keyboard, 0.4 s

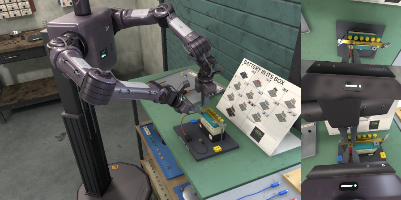R 163 675 977, 74 62 26, 33 0 -94, 8. L 195 651 988, 0 100 0, 33 0 -94, 9. Base. Camera 814, -4 52 85, 100 8 0

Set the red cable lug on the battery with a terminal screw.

R> w1 x8 L> a1 f11 w1 x9
